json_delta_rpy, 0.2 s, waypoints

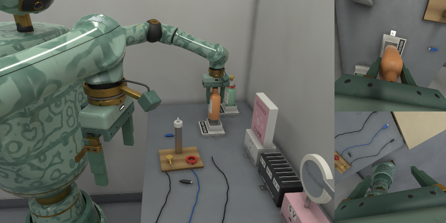R 401 -216 344, 0 0 -100, 0 -100 0, 110. L 533 493 150, -1 0 -100, -96 -28 1, 48. Base. Camera 599 -565 637, -23 86 -46, 97 25 -3

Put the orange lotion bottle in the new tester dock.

{"right": {"position": {"x": -0.3, "y": 0.5, "z": -0.9}, "rotation": {"roll": 0.1, "pitch": 0.0, "yaw": 0.0}}, "left": {"position": {"x": 2.4, "y": -1.4, "z": -2.0}, "rotation": {"roll": 0.3, "pitch": 0.0, "yaw": -0.9}, "grip": 0.34}, "base": {"forward": 0.2, "left": 0.1, "turn_left": 0.0}}
